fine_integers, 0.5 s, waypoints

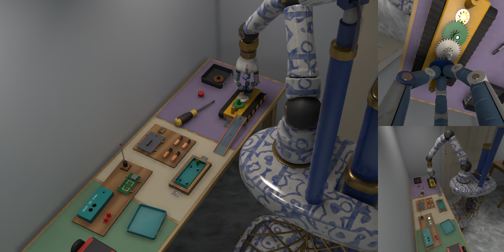R 386 -267 851, -1 2 -100, 99 -12 -1, 5, tips 0 -9 146, 10 6 146, -8 5 145. Base. Camera -288 1042 2102, 42 -57 -70, -84 -55 -6
38566,-26729,85138,-23372,-20633,-119,458,0,-922,14616,1028,605,14618,-825,514,14547,0,0,0

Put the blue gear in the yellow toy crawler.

38558,-26758,83945,-23386,-20629,-119,0,100,-25,14118,-376,-279,13726,334,69,13865,-5,5,0
